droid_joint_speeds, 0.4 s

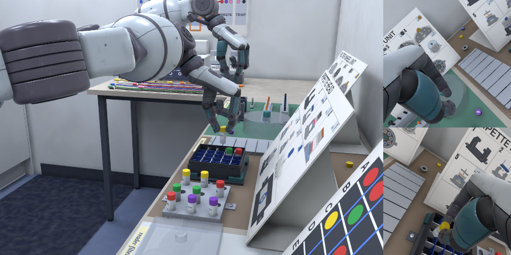R joints 138 -13 -93 73 63 -87 89, 747 385 110, 6 0 -100, 100 -4 6, 3, tips 21 41 153, 24 73 155, 9 55 79. L joints -18 100 70 80 103 -72 -16, 723 674 201, -1 0 -100, -97 25 1, 1, tips 21 -42 153, 24 -73 155, 9 -55 93. Torso joints 282. Camera 906 -564 407, -24 92 -30, 97 25 0

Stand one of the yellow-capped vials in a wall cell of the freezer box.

[-0.09, 0.00, 0.00, 0.01, -0.06, -0.01, 0.00, 1.00, 0.000, 0.000, 0.000, 0.000, 0.000, 0.000, 0.000, 0.000, 0.000, 0.01, 0.00, 0.00, 0.00, 0.00, -0.01, 0.00, 0.99, 0.000, 0.000, 0.000, 0.000, 0.000, 0.000, 0.000, 0.000, 0.000, -0.004]
